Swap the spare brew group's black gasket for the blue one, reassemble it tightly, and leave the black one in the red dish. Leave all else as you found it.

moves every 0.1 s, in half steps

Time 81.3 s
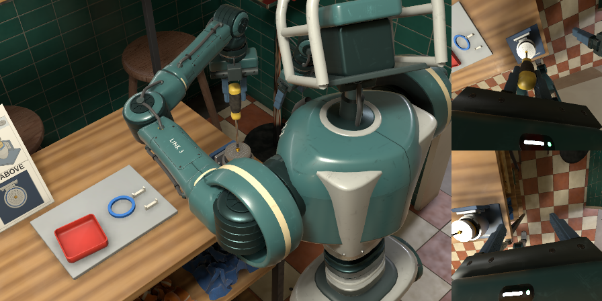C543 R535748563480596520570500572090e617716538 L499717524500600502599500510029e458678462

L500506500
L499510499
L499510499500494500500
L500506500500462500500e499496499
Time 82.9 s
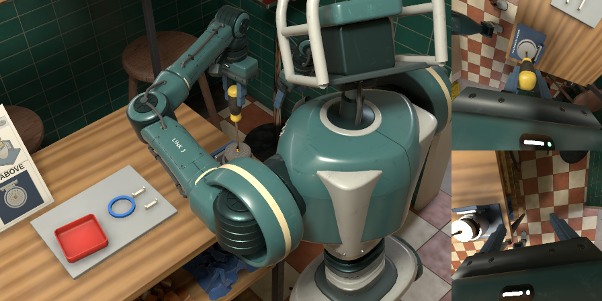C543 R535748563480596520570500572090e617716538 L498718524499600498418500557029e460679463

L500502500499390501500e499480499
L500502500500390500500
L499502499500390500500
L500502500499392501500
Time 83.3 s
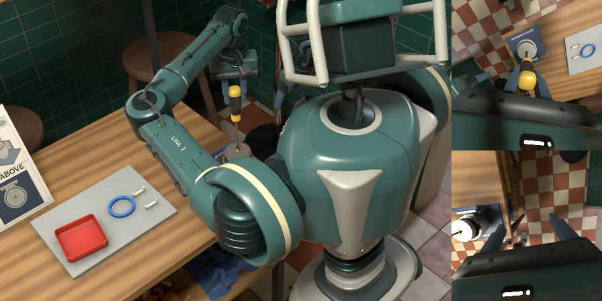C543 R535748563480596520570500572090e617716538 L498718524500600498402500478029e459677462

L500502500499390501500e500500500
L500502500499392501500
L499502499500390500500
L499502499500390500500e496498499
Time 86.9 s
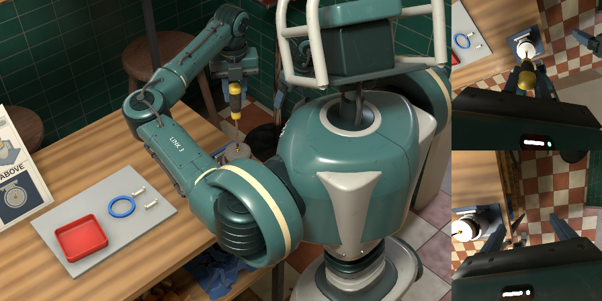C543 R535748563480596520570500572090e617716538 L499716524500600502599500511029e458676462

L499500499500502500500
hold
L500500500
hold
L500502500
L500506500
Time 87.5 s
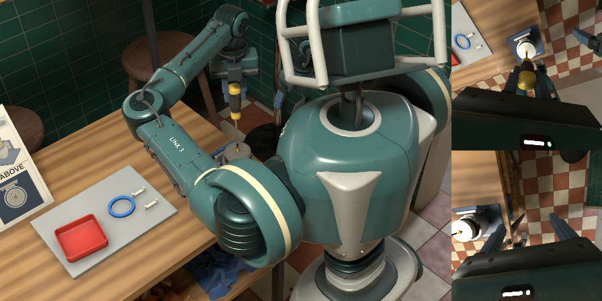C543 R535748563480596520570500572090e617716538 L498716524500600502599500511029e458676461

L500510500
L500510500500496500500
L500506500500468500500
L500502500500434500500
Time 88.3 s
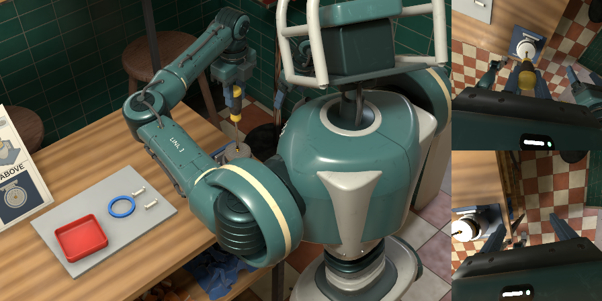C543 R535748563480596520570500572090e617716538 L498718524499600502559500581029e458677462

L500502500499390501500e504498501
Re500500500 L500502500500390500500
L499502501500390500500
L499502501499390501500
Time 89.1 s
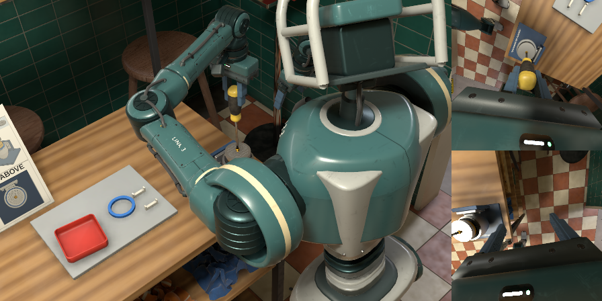C543 R535748563480596520570500572090e617716538 L498718524499600499414500551029e459677463

L500502500500390500500
L500502500499392501500
L500502500497390500500
L500502500500392500500e496502496
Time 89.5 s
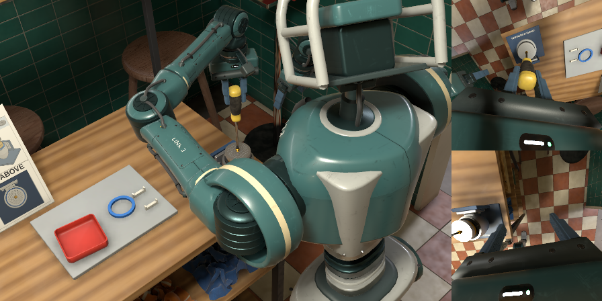C543 R535748563480596520570500572090e617716538 L498718524500600498404500472029e459678463

L500502500500404500500
L500500500500420500500
L500494500500456500500
L500488500500496500500
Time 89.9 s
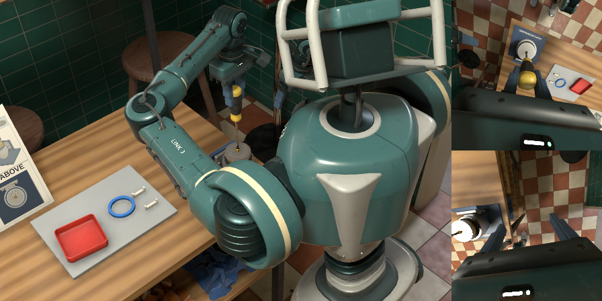C543 R535747563480596520570500572090e616717538 L498718524501600499434500425029e459678462

L500486500500536500500
L500492500500568500500e504492504
L500498500500592500500e503490503
L500500500500604500500
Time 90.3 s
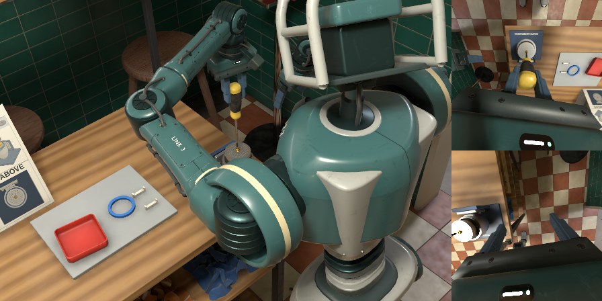C543 R535747563480596520570500572090e617716538 L498716524501600498408500461029e459676463

L500500500500608500500
L500498500500608500500
L500498500501610499500
L500500500501610499500e497494497
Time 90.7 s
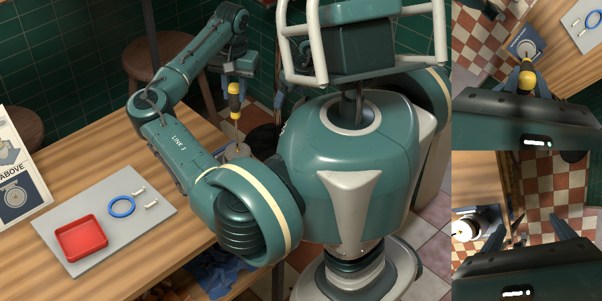C543 R535748563480596520570500572090e617716538 L498716524499600498409500541029e459676463

L500500500500608500500
L500498500500610500500
L500498500500610500500
L500500500500608500500
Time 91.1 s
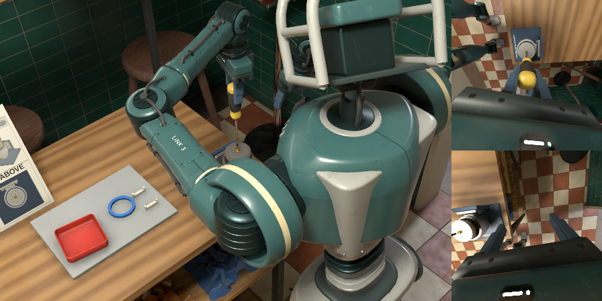C543 R535748563480596520570500572090e617716538 L498716524498600499468500595029e459676463

L500500500500610500500e497496497
L501498499501610499500
L500498500501610499500
L500500500500608500500
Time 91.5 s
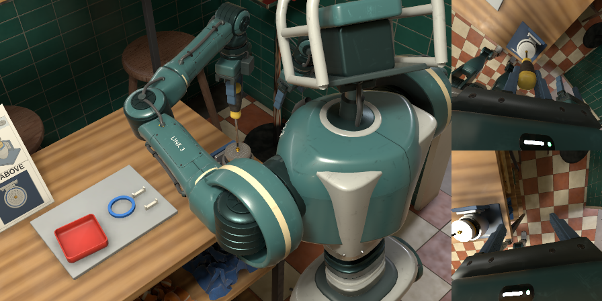C543 R535748563480596520570500572090e617716538 L498716524498600501548500588029e459676462

L500500500500598500500e496496496
L500498500501582499500
L500498500501548499500
L500500500500518500500
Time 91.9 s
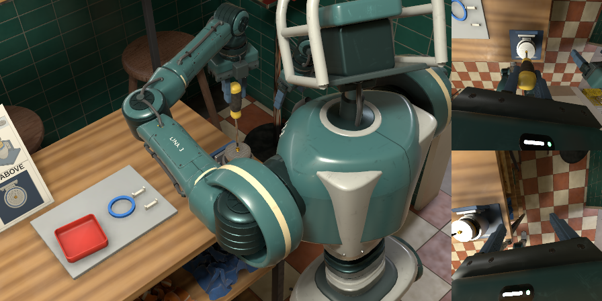C543 R535748563480596520570500572090e617716538 L498716524500600502588499547029e458676462

hold
hold
L499492499
L496484499501500501500
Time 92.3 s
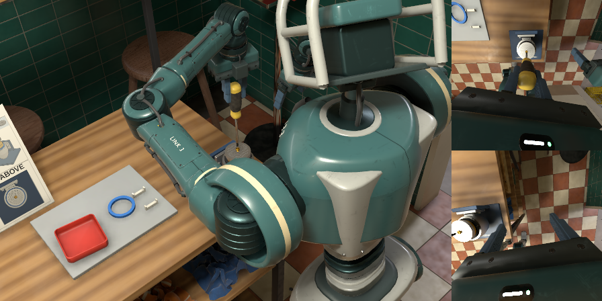C543 R535748563480596520570500572090e617716538 L498715524499600502589500546029e458675462

L484476493507500501500
L471474486511500503500
L454478478517500502500
L440486470523502505500
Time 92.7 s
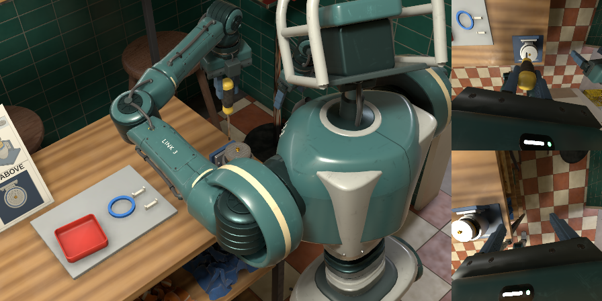C543 R535748563480596520570500572090e617716538 L492710522497599510589498545029e451674456

L430498463527502506500
L426506462528502508500
L426514462528502508500
L426522462528504508500e441524399
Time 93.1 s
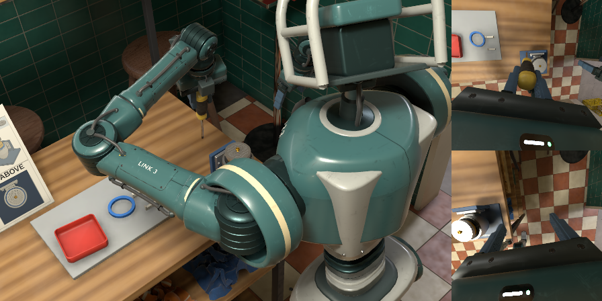C543 R535748563480596520570500572090e617716538 L476711514492594532590493543029e436678438

L427530461530504509500
L430534461531504511500
L433540466530502512500
L437546473530500512500
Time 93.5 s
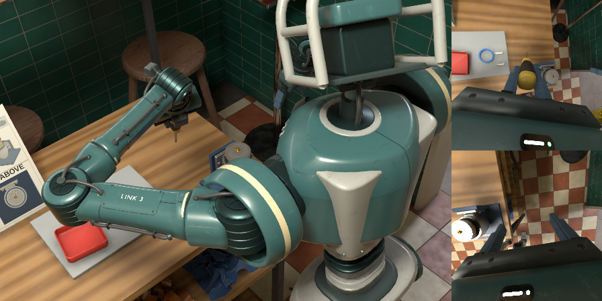C543 R535748563480596520570500572090e617716538 L461719506486584553592491539029e427685414

L440552482530500512500
R497500497 L442556489529498514500
R487500488500498500500 L446562493527494515500
R477502475500494500500 L455564493527490515500
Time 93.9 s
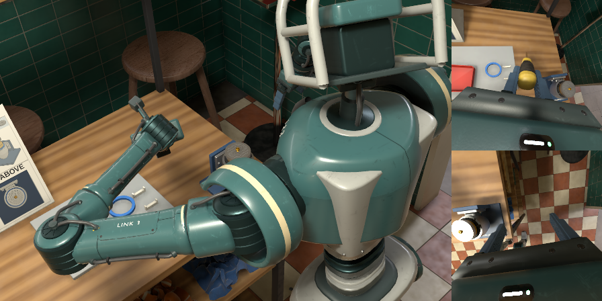C543 R534748561480596520569500572090e616717538 L448731503477568569592492538029e427695397

R459504458500492500500 L467566488529488516500
R444504443500488500500 L478566485527488518500
R435504432500486500500 L488564483524486518500
R429504427500484500500 L493562485524484518500
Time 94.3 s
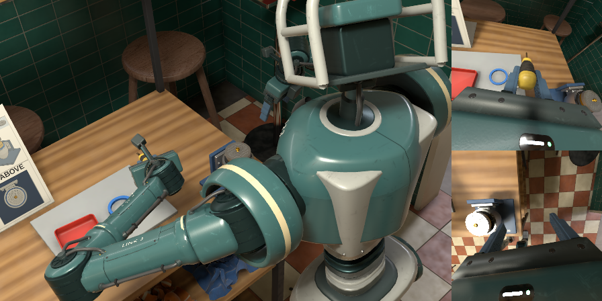C543 R523749550478596518563500578090e605722538 L443746500463550578589495546029e431707389

R428504425500484500500e422518503 L497560492526482519500
R428506425500486500500e424508505 L493564499526482519500
R432510429500486500500e428498506 L492568509525482521500
R439512436500486500500e438494504 L490570513522482521500
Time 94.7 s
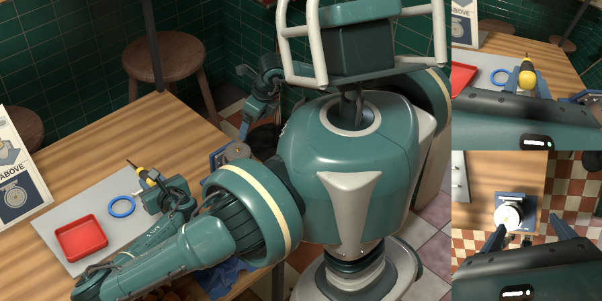C543 R507750534477596515554500584090e588724539 L441760499446529579583498556029e439723390

R454516450500490500500e453500497 L492570514519482518500
R468520467499494501500 L493570516516486515500
R484520482499496501500 L497564511512490511500
R496516493 L497556506506494508500
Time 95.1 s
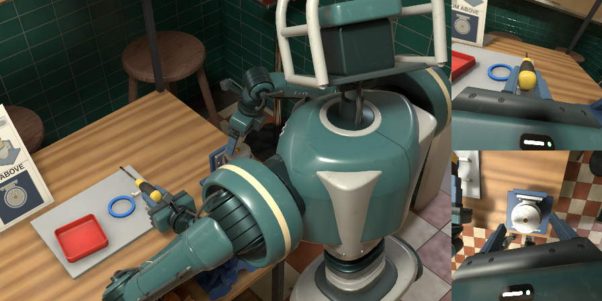C543 R499754526476596514549500587090e581725538 L440775502436512576576499565029e449735398

R499508499 L499544501
L500532500500500500500
L500518500
L500508500
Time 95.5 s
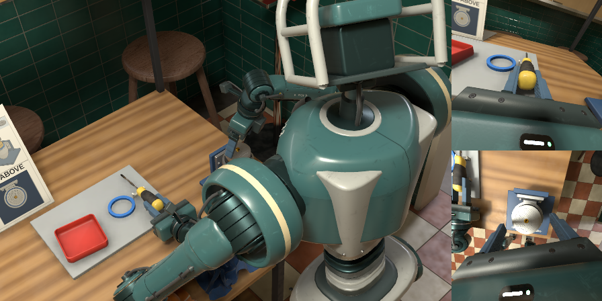C543 R499755526476596514549500587090e581725538 L440783502435511575576500566029e453738400

hold
L500502500
hold
hold
R500504500500500500497 L500502500500500500527
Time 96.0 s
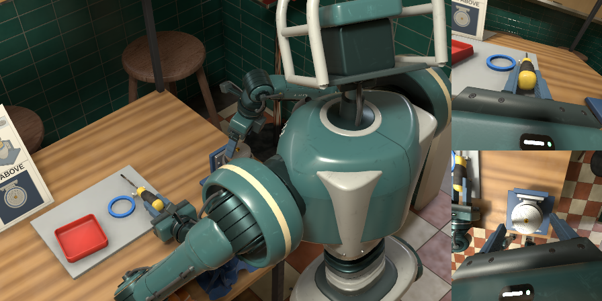C543 R499755526475596514549500587089e581725538 L440783502435510575575500566029e453739400

R499512499500500500497
R499524499
R500530497
R500532497
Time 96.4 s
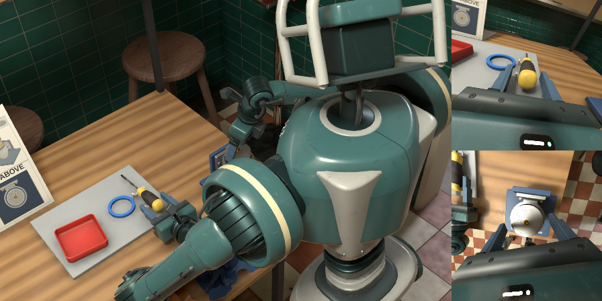C543 R499761525476596514549500587087e582727537 L440783502435511575576500566056e453739400

R499530499
R499520499 L501496499
R501508499 L503492497
R500502500 L505482491
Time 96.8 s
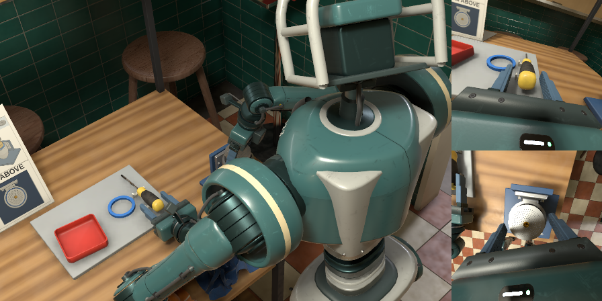C543 R499764525476596514549500587087e583728536 L440782502435511575575500566056e453738400

L510472487
R500500500 L515464484e484486485
L514462483
L511468488
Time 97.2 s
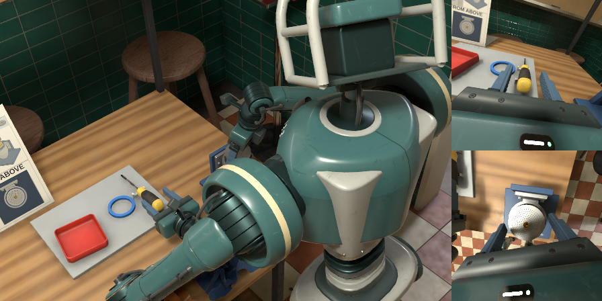C543 R499764525476596514549500587087e583728536 L443774498435511575575500566056e450736396

L508480491
hold
hold
hold
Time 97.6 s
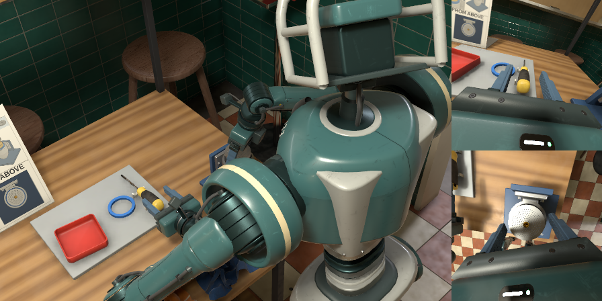C543 R499764525476596514549500587087e583728536 L444772498435511575575500566056e449735395

R500500500500500500460 L506494503497502497526
R500500500500500500460 L513486507493504496500
R500500500500500500460 L523474514487508496500
R500500500500500500460 L533466520481510493500
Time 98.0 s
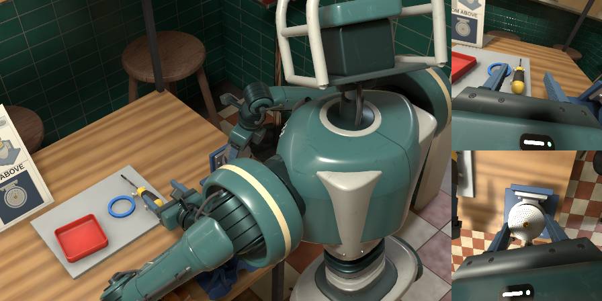C543 R499764525476596514549500587068e583728536 L447768500438518577578502562079e448734395

R500500500500500500490 L540458525476512491500
R500500500500500500490 L546456527473516488500
R500496500500500500490 L550458529473516488500
R500490500 L550460529471516489500
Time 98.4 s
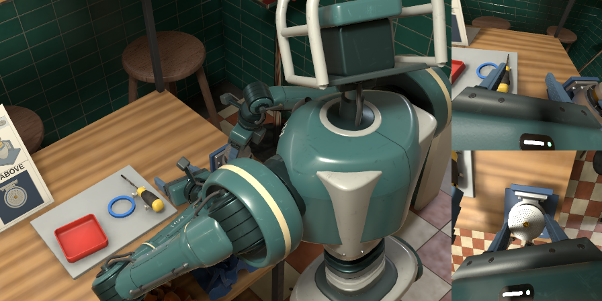C543 R499764525476596514549500587068e583728536 L458759506449538577585507553082e444730400

R500476500 L550464526471516489500
R501464501 L550468526473516488500
R504454504 L551474524473516488500
R510450513500502500500 L550476526471516489500
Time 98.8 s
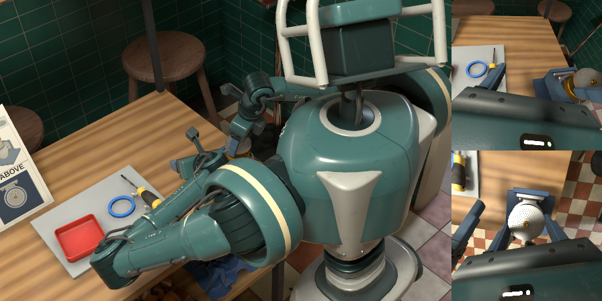C543 R500755526475596514549500587068e582726537 L469752511462558572591510540082e442725411

R523456525500504500500 L551480524470516488500
R538466539500508500500 L550484523470516488500
R552482553500512500500 L550486523471516489500
R564494566501514499500 L550490523473516488500
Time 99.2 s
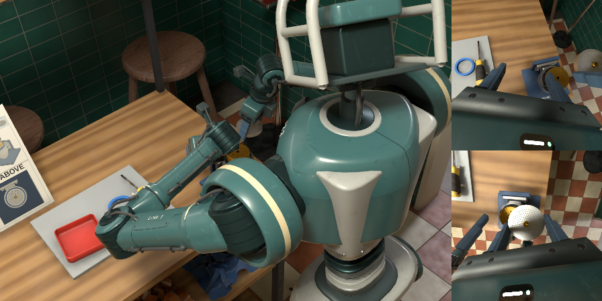C543 R509749535476596516555500583068e589721541 L480749516476575561596509526082e443721425

R569498572500514500500 L550494523473516488500
R570498575500514500500 L550498523471516489500
R571500573500514500500 L551500521471516489500
R569500572499514499500 L550502520473516488500
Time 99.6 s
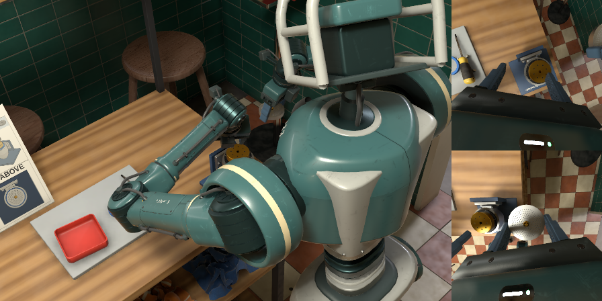C543 R525749552478596518564500577068e607715542 L491749521490588546599505513082e448716439

R561500564500514500500 L544508517474514489500
R552500555501512499500 L537514516479512491500
R538498542501508499500 L529518511484508493500
R523498525500506500500 L516518507490504496500
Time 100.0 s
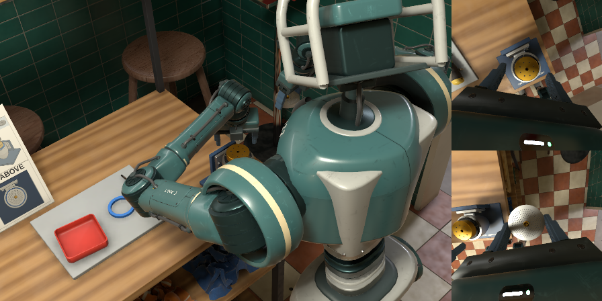C543 R535749562480596520569500572068e618710541 L498752524498594533600500505082e454715447

R510500510 L506514503496502499500
R503500503 L503510500
L500506500
hold
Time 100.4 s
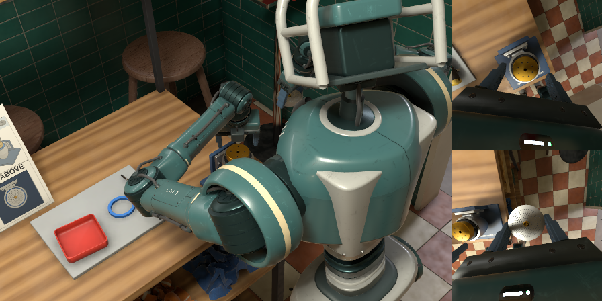C543 R536749563480596520570500572068e619709540 L499754524499595532600500504082e455715448

hold
hold
L500504500500500500497
L500510500500500500497
L500520500
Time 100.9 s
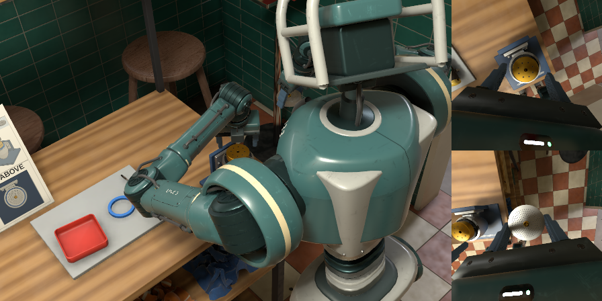C543 R536749563480596520570500572068e619709540 L499755524499595532600500504079e455716447

L500526500
L500530500
L500532500
L499528499
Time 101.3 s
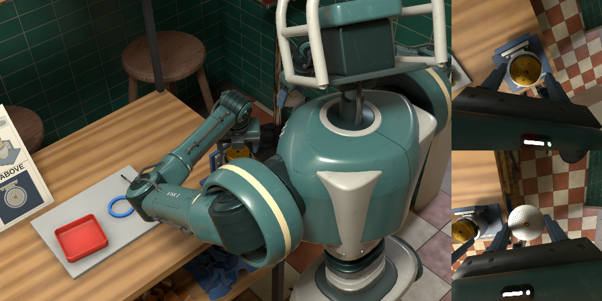C543 R536749563480596520570500572068e619709540 L499761525499595532600500504079e456718446

L499520499
L500512500
hold
L500502500
